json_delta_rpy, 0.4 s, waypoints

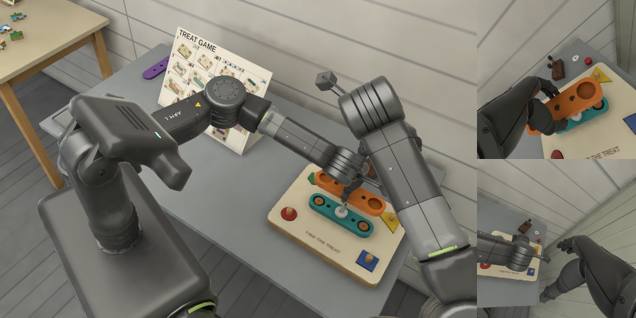R 456 -114 458, 0 0 -100, 100 0 0, 96, tips 15 -12 123, 21 106 124, 4 106 125, -13 107 122, -28 104 102. L 579 -27 164, 0 0 -100, -95 -31 0, 48, tips 14 -15 124, 24 -78 125, 6 -78 125, -10 -43 56, -22 -41 51. Base. Camera -32 -346 1010, 39 52 -76, 81 -59 1

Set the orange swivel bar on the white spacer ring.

{"right": {"position": {"x": -0.1, "y": 0.2, "z": 0.1}, "thumb": {"thumb_x": 0.0, "thumb_y": 0.1, "thumb_z": 0.0}}, "left": {"position": {"x": -0.1, "y": 0.4, "z": -31.7}, "grip": 0.35, "thumb": {"thumb_x": 1.0, "thumb_y": -23.9, "thumb_z": -5.0}, "index": {"index_x": -0.9, "index_y": 11.6, "index_z": -1.8}, "middle": {"middle_x": 0.3, "middle_y": 12.9, "middle_z": -3.1}, "ring": {"ring_x": -0.3, "ring_y": 0.5, "ring_z": -0.5}, "little": {"little_x": 0.5, "little_y": 0.0, "little_z": 0.3}}, "base": {"forward": -0.2, "left": -0.1, "turn_left": 0.0}}
